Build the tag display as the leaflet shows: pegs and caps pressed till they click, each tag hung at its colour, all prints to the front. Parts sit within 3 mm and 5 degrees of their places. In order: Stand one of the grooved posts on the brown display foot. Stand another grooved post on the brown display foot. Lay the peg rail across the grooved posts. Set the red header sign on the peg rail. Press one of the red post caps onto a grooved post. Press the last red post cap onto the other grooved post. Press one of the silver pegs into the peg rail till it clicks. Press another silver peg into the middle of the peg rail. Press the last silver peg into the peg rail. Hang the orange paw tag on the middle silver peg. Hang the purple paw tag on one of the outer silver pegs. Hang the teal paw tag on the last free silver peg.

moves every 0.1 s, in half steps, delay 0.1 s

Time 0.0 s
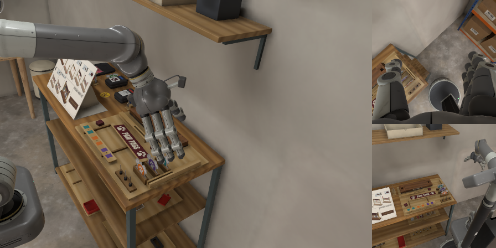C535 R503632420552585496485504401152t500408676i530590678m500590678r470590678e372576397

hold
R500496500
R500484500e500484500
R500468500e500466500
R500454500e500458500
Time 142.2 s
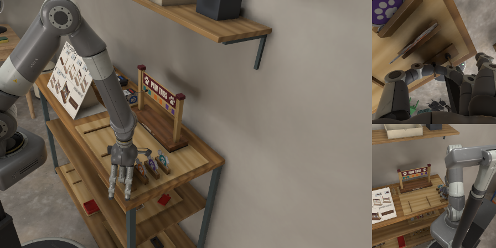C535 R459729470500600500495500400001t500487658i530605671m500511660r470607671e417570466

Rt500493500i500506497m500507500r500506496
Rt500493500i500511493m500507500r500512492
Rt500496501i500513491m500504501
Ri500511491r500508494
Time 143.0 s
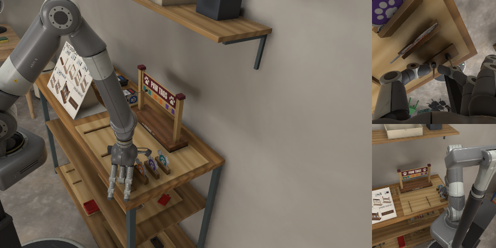C535 R459729470500600500495500400015t500480658i530620661m500518660r470620661e417570466

Rr500503497
hold
Ri500504496
Rr500506494
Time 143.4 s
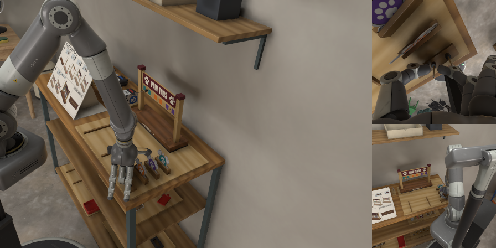C535 R459729470500600500495500400015t500480658i530622659m500518660r470618663e417570466

hold
Ri500504496
Ri500503497
hold
Rt500505500m500495500
hold
Rt500505500m500495500
Rt500504500m500495500
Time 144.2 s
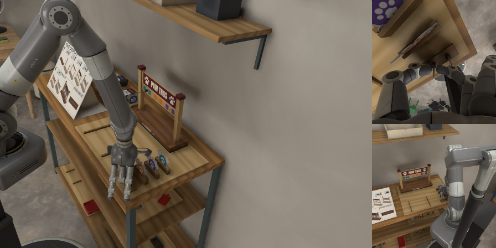C535 R459729470500600500495500400006t500484658i530621661m500513660r470619662e417570466

Rt500504500m500495500
Rt500504500m500495500
Rt500503498m500493496r500505495
Rt500512491i500501499m500478484r500502498
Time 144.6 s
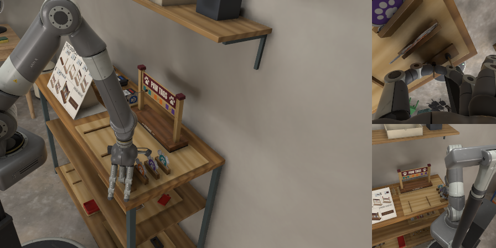C535 R459729470500600500495500400000t500487658i530621661m500510661r470619662e417570466

Rt500521483i500497502m500467471r500499501
Rt500523482i500494505m500465468r500496503
R502500501t500523482i500493505m500463468r500495504
Rt500523483i500495503r500494504
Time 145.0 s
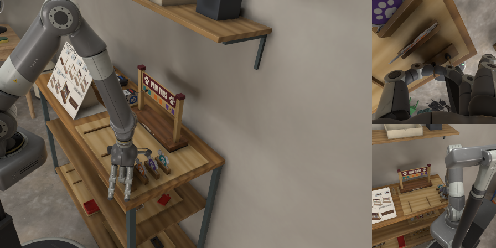C535 R459729469500600500495500400000t500489657i530613667m500509659r470614666e417571466

Ri500496503r500494504
Ri500494504r500495503
Rt500523482i500494504r500494504
Ri500498501r500494504
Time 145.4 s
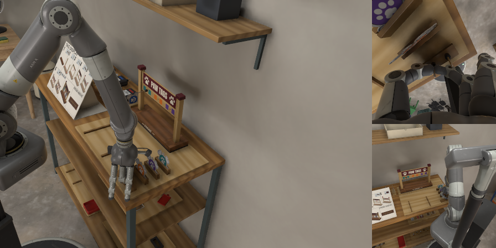C535 R459729469500600500495500400000t500489657i530606671m500509660r470607670e417571466

Ri500499501r500495503
Rt500513492m500478486r500499500
Rt500500501i500499500m500499500r500504498
Rt500498500i500499500m500501500
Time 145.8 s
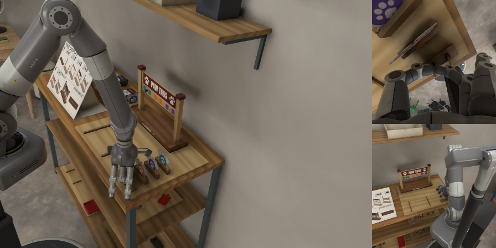C535 R459729469500600500495500400000t500488657i530605672m500509660r470605672e417571466

Rt500497500i500501499m500502500
Rt500496499m500503499r500501499
Rt500493500i500506496m500508500r500505496
Rt500493500i500512492m500508500
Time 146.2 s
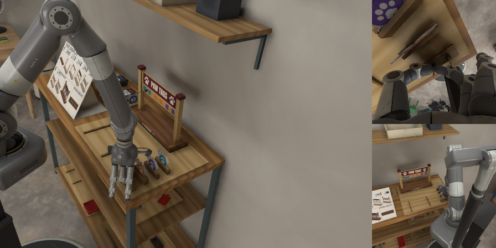C535 R459729470500600500495500400007t500484657i530607671m500513660r470606672e417571466

Rt500496500i500514490m500505500r500515489
Ri500511491r500514490
Ri500507494
Ri500505496r500505495
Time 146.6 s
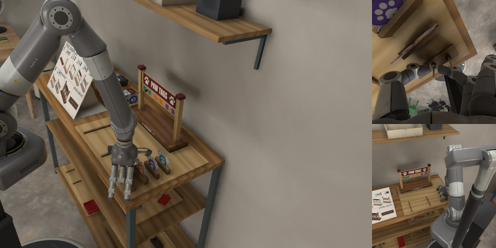C535 R459729470500600500495500400015t500480657i530619662m500518660r470619662e417571466

Rt500500501r500506495
Ri500504496
hold
Rr500501499
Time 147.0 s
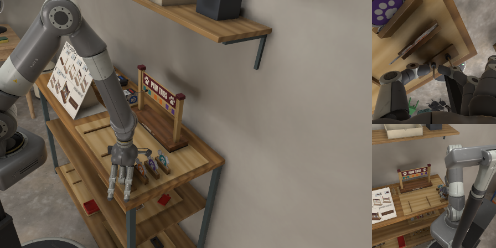C535 R459729470500600500495500400016t500479658i530624658m500518660r470624657e417571466

hold
R503500499
hold
R500500500
hold
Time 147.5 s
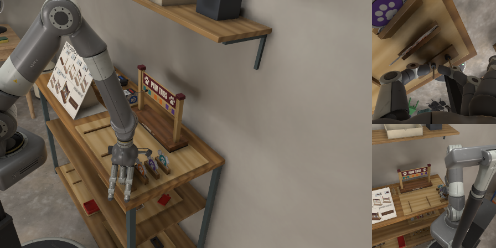C535 R459729470500600500495500400016t500479658i530624657m500518660r470625657e417571466

hold
R500494500t500505500m500495500
R498486499
R498474499500498500500t500505500m500495500
R497458501t500504500m500495500
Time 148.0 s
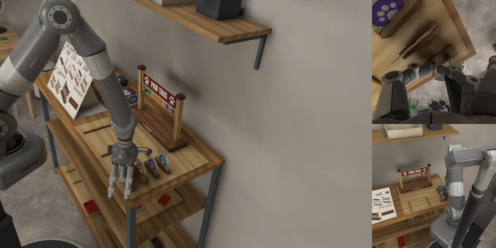C535 R459727469500600500495500400008t500483658i530624657m500514660r470625657e415569465

R501440505503492495500t500504500m500495500
R507428516506482490500t500504500m500495500
R515424533508470484500t500504499m500496500
R523426554512462477500t500504499
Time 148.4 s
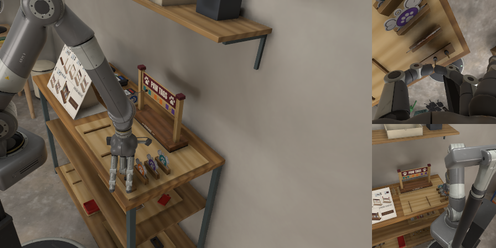C535 R460714472506600504505504400000t500487658i530624657m500509660r470625657e401560460

R529432571513454471500t500506496i500498502m500490494r500497502
R531440580512450465500t500503497i500493506m500494496r500493506
R531448589509448461500t500501499i500493506m500497499r500493506
R528456589508452460500i500492506m500498499r500492506
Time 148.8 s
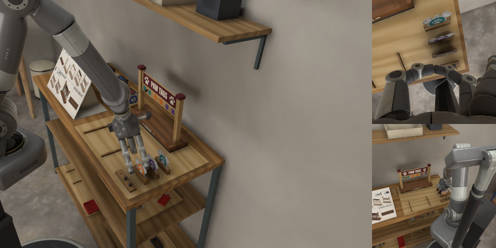C535 R467699488526595518541506409000t500489657i530621660m500507659r470620661e391556454

R521468578505460465500t500501499i500492506r500492506
R514478562504466470500t500501499i500492505r500494504
R511484558503470472500r500495503
R516482570499466462500t500501499i500498502m500498499r500498501
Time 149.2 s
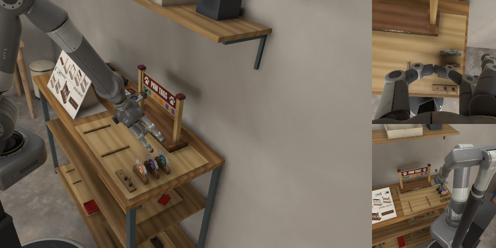C535 R471693504541586530566494425000t500488658i530611667m500508660r470612667e392556450

R516480586498460452500
R511484598495456446500
R508488598493456442500i500500499
R503494595491460438500i500502499
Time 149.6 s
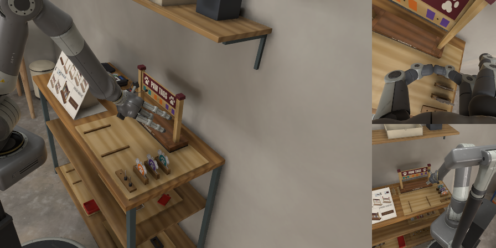C535 R475688523559569542578465449000t500488658i530610668m500508660r470610668e400559453

R500500589489464437500i500500499
R497504582486470438500i500499500
R497508575486474438500t500501499i500500499
R495514570483478439500i500501500
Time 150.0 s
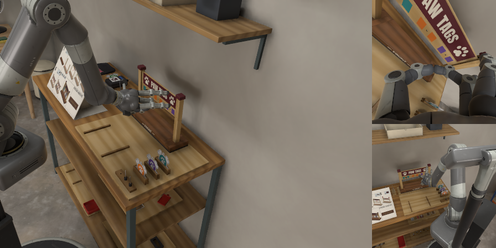C535 R475687542572543554563427474000t500488658i530610668m500508660r470610668e414569468

R496518565482482438500
R496520561482486438500i500499501
R500522551482490440500i500499500
R501522540484492449500i500500499
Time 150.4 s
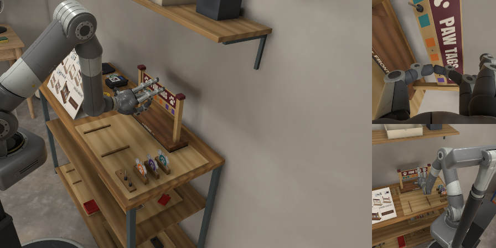C535 R475689556579516559525403493000t500488657i530611668m500508660r470610668e424587487

R502518527489496463500i500500499
R502510515495498478500i500500501
R501506505497500489500i500500501
hold
